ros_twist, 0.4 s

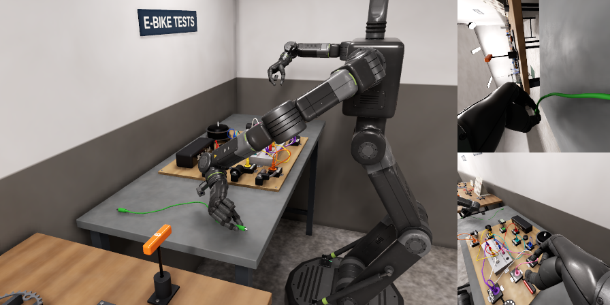R 430 -400 1113, -28 50 -82, 86 50 1, 10, tips 15 29 124, 15 65 125, 6 43 74, -10 40 66, -21 39 59. L 307 551 862, -81 14 -58, -15 -99 -2, 0, tips 15 -37 124, 16 -59 126, 7 -45 63, -10 -43 56, -22 -42 51. Base. Camera -6 1378 1421, 35 -87 -35, -93 -37 -2

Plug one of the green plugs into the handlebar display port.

right_twist: {linear: {x: 0.000, y: 0.001, z: 0.000}, angular: {x: 0.00, y: 0.00, z: 0.00}}
right_gripper: {position: 0.010}
right_thumb: {thumb_x: 0.000, thumb_y: 0.000, thumb_z: 0.000}
right_index: {index_x: 0.000, index_y: 0.000, index_z: 0.000}
right_middle: {middle_x: 0.000, middle_y: 0.000, middle_z: 0.000}
right_ring: {ring_x: 0.000, ring_y: 0.000, ring_z: 0.000}
right_little: {little_x: 0.000, little_y: 0.000, little_z: 0.000}
left_twist: {linear: {x: 0.062, y: -0.121, z: 0.202}, angular: {x: -0.04, y: -0.26, z: -0.03}}
left_gripper: {position: 0.000}
left_thumb: {thumb_x: 0.001, thumb_y: -0.007, thumb_z: -0.005}
left_index: {index_x: 0.001, index_y: 0.009, index_z: -0.005}
left_middle: {middle_x: 0.000, middle_y: 0.000, middle_z: 0.000}
left_ring: {ring_x: 0.000, ring_y: 0.000, ring_z: 0.000}
left_little: {little_x: 0.000, little_y: 0.000, little_z: 0.000}
cmd_vel: {linear: {x: 0.000, y: 0.000}, angular: {z: 0.000}}
